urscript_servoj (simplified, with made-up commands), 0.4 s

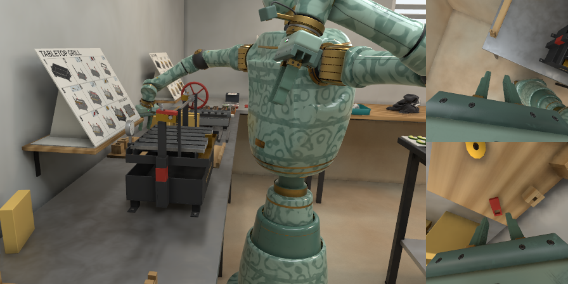R joints 96 79 -125 63 -103 57 -135, 384 -712 78, 9 -25 -96, 95 30 1, 38. L joints 101 89 -65 120 134 -119 -129, 400 431 391, 37 0 -93, -32 -94 -13, 28. Torso joints 342. Base. Camera 798 988 484, -41 -87 -27, -91 42 3
right: servoj([1.6712, 1.3825, -2.1887, 1.1039, -1.7905, 0.9956, -2.3511])
right: rq_move(168)
left: servoj([1.7602, 1.5508, -1.1367, 2.0898, 2.3312, -2.0749, -2.2540])
left: rq_move(191)
set_torso([0.342])
set_base([0.000, 0.000, 0.0000])

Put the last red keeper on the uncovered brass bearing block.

right: servoj([1.6263, 1.3533, -2.1828, 1.0440, -1.7290, 0.9573, -2.3879])
set_base([0.000, 0.000, 0.0001])
